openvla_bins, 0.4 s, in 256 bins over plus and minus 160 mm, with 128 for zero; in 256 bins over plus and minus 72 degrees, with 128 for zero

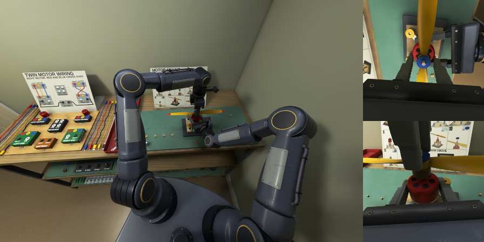R 90 -21 782, -32 -56 77, 94 -26 20, 57. L 91 -62 726, 0 62 79, 7 78 -62, 42. Base. Head 20 52. Camera 716, 0 -62 -79

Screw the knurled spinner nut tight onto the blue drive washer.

128 128 128 128 128 128 110 127 124 121 128 128 128 96 128 128 128 128 128
